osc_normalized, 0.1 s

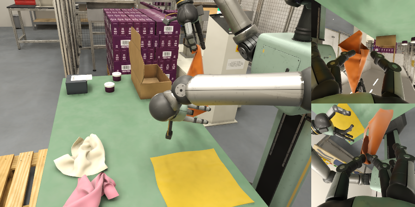R 468 -65 378, -16 42 -90, -57 -78 -26, 0, tips 0 -1 143, 23 77 145, 0 10 149, -23 77 145. L 544 29 173, -51 -70 -50, 81 -58 -1, 37, tips 0 28 145, 23 -102 129, 0 -27 146, -23 -103 129. Base. Camera 836 689 587, -26 -84 -48, -96 27 4

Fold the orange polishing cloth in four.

[0.000, 0.000, 0.000, 0.000, 0.000, 0.000, 1.00, 0.000, 0.000, 0.000, 0.000, 0.000, 0.000, 0.000, 0.000, 0.000, 0.000, 0.000, 0.000, -0.020, -0.016, -0.014, -0.030, 0.025, 0.007, 0.41, 0.000, 0.000, 0.000, 0.000, 0.000, 0.000, 0.000, 0.000, 0.000, 0.000, 0.000, 0.000, 0.000, 0.000, 0.000]
